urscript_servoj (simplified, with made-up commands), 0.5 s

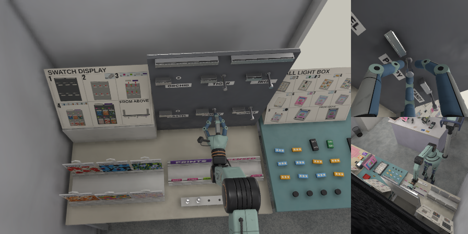R joints 0 63 94 1 -74 60, 740 -7 219, 100 -2 2, -3 -86 50, 27, tips 0 -21 146, 19 11 146, -18 11 146. Torso joints 309. Base. Camera 207 200 1425, 41 -2 -91, -5 -100 0
servoj([0.0043, 1.1057, 1.6392, 0.0170, -1.2915, 1.0404])
rq_move(206)
set_thumb([0.000, -0.021, 0.146])
set_index([0.019, 0.011, 0.146])
set_middle([-0.018, 0.011, 0.146])
set_torso([0.309])
set_base([0.000, 0.000, 0.0000])

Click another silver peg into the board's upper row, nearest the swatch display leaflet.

servoj([0.0046, 1.0526, 1.7939, 0.0163, -1.3696, 1.0429])
rq_move(190)
set_thumb([0.000, -0.026, 0.147])
set_index([0.023, 0.012, 0.147])
set_middle([-0.022, 0.013, 0.147])
